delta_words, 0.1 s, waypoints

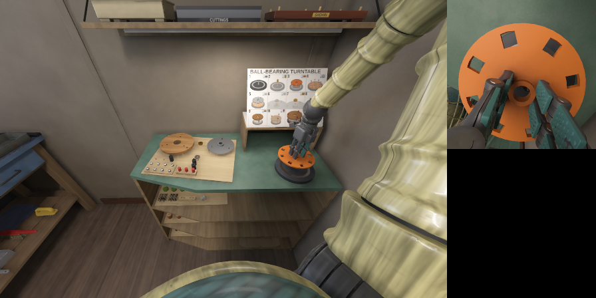R 364 493 580, -1 100 0, 95 1 30, 33. Camera 614, 0 63 78, 100 0 0

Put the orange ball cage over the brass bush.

R right 13 down 7 away 1 cw 2 close 33
